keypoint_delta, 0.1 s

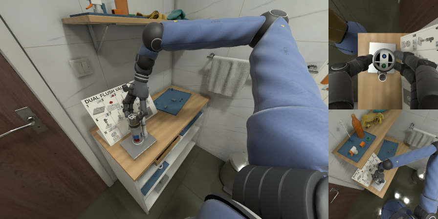R -153 353 416, -28 92 -28, -72 -1 69, 44, tips 0 -33 176, 15 33 178, -15 34 178. Base. Head -27 37. Camera 570, 0 60 80, 100 0 0

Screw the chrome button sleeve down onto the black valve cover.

R500502500490500511512500490t500529489i500476493m500477493 B500500500 E501500
